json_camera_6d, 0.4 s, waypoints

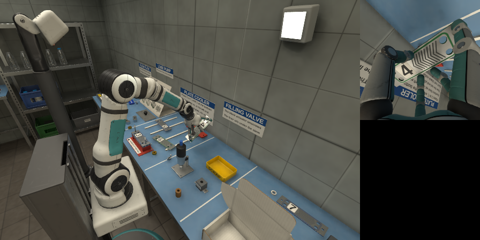R 114 47 1112, 38 46 80, -60 -54 60, 49, tips 0 -33 146, 90 -29 145, 18 27 146, -18 27 146, -90 -29 145. Base. Camera 786, 0 -86 -51
{"arm": {"position": [0.114, 0.047, 1.112], "rotation": [-0.705, 0.705, -0.073, -0.598, -0.536, 0.595], "gripper": 0.049, "thumb": [0.000, -0.033, 0.146], "index": [0.090, -0.029, 0.145], "middle": [0.018, 0.027, 0.146], "ring": [-0.018, 0.027, 0.146], "little": [-0.090, -0.029, 0.145]}, "base": [0.000, 0.000, 0.000]}

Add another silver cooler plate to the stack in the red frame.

{"arm": {"position": [0.113, 0.047, 1.113], "rotation": [-0.705, 0.706, -0.073, -0.598, -0.535, 0.597], "gripper": 0.035, "thumb": [0.000, -0.025, 0.143], "index": [0.090, -0.030, 0.145], "middle": [0.016, 0.022, 0.144], "ring": [-0.015, 0.021, 0.144], "little": [-0.090, -0.029, 0.145]}, "base": [-0.032, 0.078, 0.000]}
